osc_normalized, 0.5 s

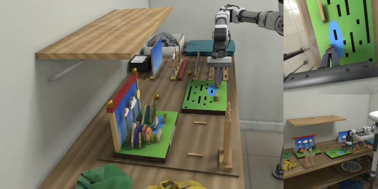R 556 203 63, 0 26 -96, 100 3 1, 7. Base. Camera 513 1434 635, 30 -84 -45, -95 -29 -9

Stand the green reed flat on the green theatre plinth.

[-0.001, 0.000, -0.053, 0.005, 0.007, 0.002, 1.00, 0.000, 0.000, 0.000]
